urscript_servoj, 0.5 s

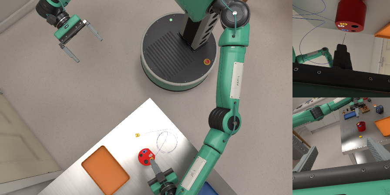R joints 58 23 -34 96 -73 73 -28, 593 3 1159, -11 95 -28, 98 6 -18, 110. L joints 67 48 -47 36 -64 113 77, 658 496 963, -12 -84 -53, 99 -13 -2, 0. Torso joints 618. Camera 651 441 2121, -12 -16 -98, -79 61 0
servoj([1.0091, 0.3951, -0.5898, 1.6764, -1.2663, 1.2814, -0.4859]) # right
rq_move(0) # right
servoj([1.1615, 0.8312, -0.8167, 0.6205, -1.1201, 1.9684, 1.3459]) # left
rq_move(255) # left
set_torso([0.618])

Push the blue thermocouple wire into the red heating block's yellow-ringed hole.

servoj([1.1826, 0.8503, -0.8773, 0.6763, -1.2078, 1.9471, 1.3945]) # left
